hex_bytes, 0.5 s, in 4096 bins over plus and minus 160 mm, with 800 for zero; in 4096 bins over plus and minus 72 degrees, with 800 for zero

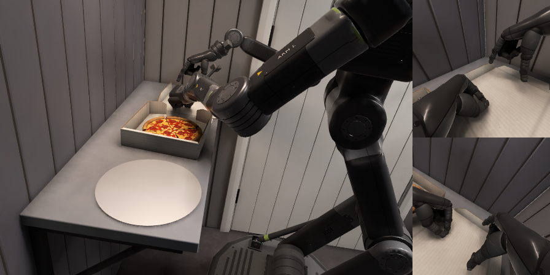R -10 376 1130, -16 97 -17, -99 -15 7, 62, tips 15 -5 124, 15 100 125, 6 43 74, -10 40 66, -21 39 60. L -21 434 1035, 20 82 54, 84 14 -52, 0, tips 21 -42 124, 18 -50 125, 6 -45 63, -10 -43 56, -22 -42 51. Base. Camera 1248, 6 47 88, 99 -12 0

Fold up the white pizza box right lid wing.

A032E88E066B78985E9147FD8477CE80871971F8008008008008008008008008008108127FB800800800FFF7FE7F38057FD812805800800800800800800800800800800800800
